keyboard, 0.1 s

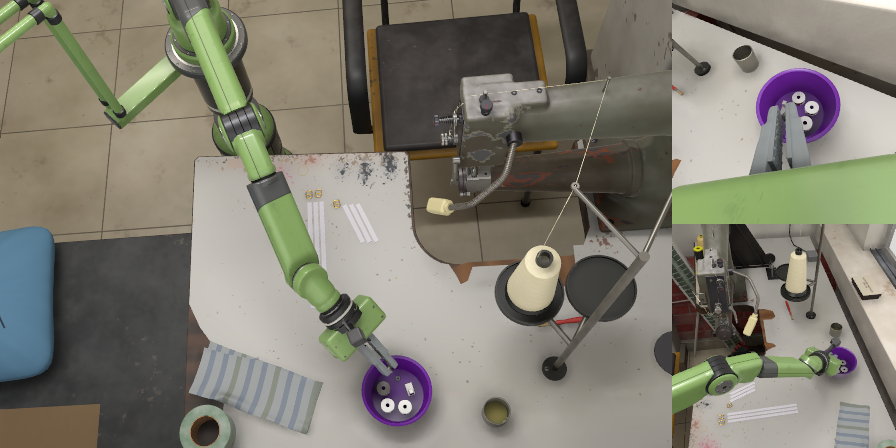R -33 1326 271, 58 58 -57, -68 -4 -73, 7. Camera 1406, -9 92 39, 99 10 0

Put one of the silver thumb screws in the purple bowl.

> s1 x7
